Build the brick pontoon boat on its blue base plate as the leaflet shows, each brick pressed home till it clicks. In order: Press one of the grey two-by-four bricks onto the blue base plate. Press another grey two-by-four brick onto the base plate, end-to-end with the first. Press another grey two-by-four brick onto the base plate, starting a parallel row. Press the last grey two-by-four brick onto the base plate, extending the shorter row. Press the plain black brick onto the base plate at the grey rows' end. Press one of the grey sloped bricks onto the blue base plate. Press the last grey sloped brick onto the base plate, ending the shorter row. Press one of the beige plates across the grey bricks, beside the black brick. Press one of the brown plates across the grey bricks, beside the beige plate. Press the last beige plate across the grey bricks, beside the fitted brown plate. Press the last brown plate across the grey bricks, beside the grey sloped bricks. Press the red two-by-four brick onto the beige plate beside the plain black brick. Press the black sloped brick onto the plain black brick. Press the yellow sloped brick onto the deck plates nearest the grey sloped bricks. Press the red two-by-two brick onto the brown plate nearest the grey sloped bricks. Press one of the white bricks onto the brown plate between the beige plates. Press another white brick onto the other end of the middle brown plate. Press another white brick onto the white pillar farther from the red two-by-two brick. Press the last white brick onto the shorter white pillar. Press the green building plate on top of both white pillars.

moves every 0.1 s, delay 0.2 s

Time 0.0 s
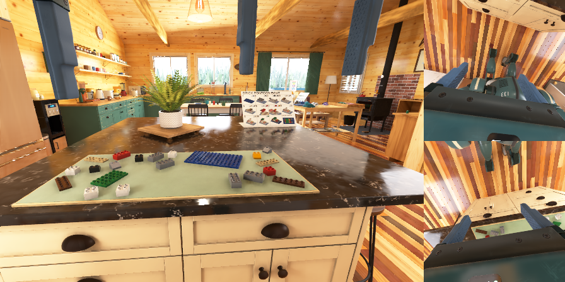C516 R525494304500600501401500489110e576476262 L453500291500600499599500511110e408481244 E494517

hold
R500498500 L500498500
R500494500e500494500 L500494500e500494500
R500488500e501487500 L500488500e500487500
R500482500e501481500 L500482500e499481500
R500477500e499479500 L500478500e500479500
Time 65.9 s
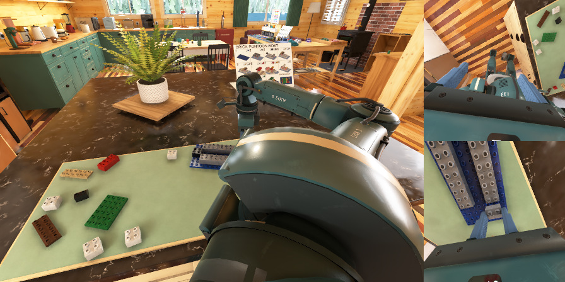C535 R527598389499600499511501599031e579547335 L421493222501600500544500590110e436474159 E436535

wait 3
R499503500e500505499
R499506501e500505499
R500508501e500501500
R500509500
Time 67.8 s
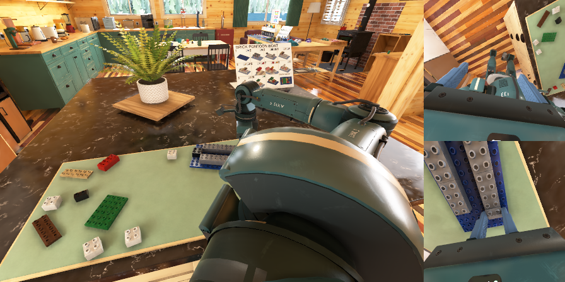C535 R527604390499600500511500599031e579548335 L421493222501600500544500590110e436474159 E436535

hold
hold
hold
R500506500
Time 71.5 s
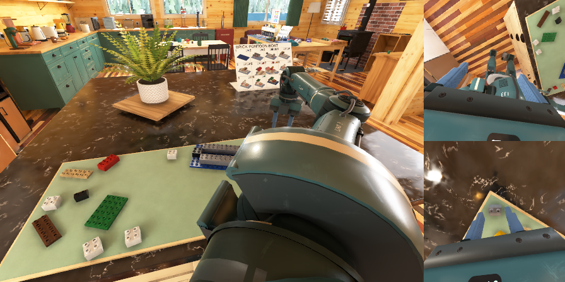C535 R570600419499600501585502447046e571547343 L421493222501600500544500590110e436474159 E436535

R497505497500512500500
R497504498500509500500
R498503499500505500500
R500506500500502500500
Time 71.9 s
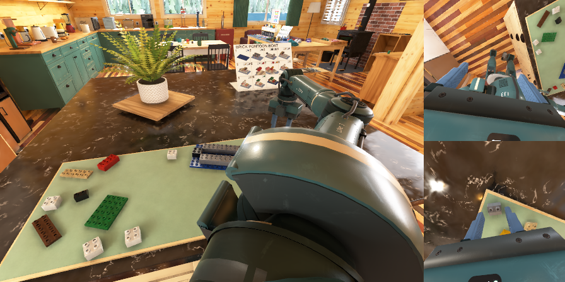C535 R568602417499600500574501432046e572547342 L421493222501600500544500590110e436474159 E436535

R500509500
R500509500
R500507500500500501460
R500505500500500500460
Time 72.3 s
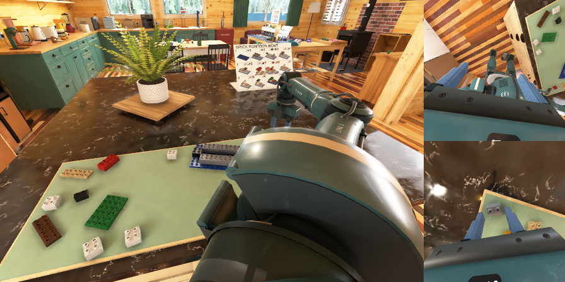C535 R568605417499600500570501429046e572548342 L421493222501600500544500590110e436474159 E436535

R500503500500500500460
R500502500500500500464
hold
hold
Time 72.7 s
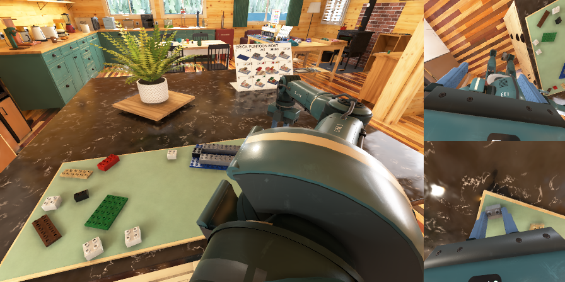C535 R568607417499600500570501429031e572548342 L421493222501600500544500590110e436474159 E436535

R499494499500495500500
R497485497500488500500
R493479492500479500500e508500493
R487478487500472500500e510504491
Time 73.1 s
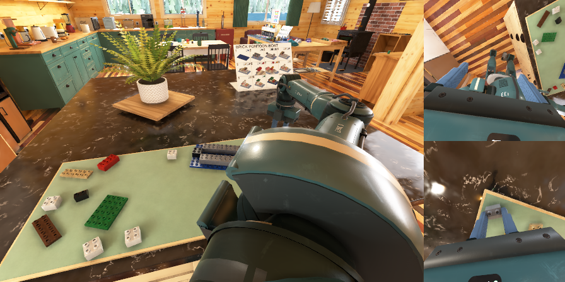C535 R567605416498600500574501433031e572548341 L421493222501600500544500590110e436474159 E436535

R482482483500468500500
R479487480500468500500
R478491478499468500500
R477494477499468500500
